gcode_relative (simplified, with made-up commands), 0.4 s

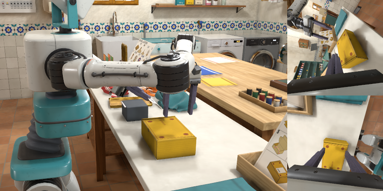R 446 -134 183, 0 15 -99, -100 4 0, 85. L 398 95 174, 53 -79 -32, -49 2 -87, 0. Base. Camera 0 -1149 578, 28 91 -29, 96 -29 1

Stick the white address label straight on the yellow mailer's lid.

T2 G91 G1 X18.8 Y-86.6 Z-1.7 A0.0 B-0.1 C-0.2 S0.0
